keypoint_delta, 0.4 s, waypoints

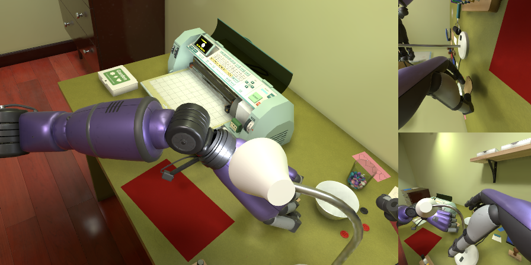R 283 463 219, -43 68 59, 58 -29 76, 168, tips 26 -18 216, 37 182 218, 7 183 219, -22 184 213, -49 181 180. L 262 708 494, 62 67 41, -54 -1 84, 26, tips 29 -45 196, 29 -116 199, 11 -79 110, -18 -75 99, -39 -73 90. Camera 755, 5 70 71, 100 -7 0

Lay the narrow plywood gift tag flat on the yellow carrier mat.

R500500500500501500500500500 L403458546510499486493499511t499493498i502509497m500500499r500499499l501500499
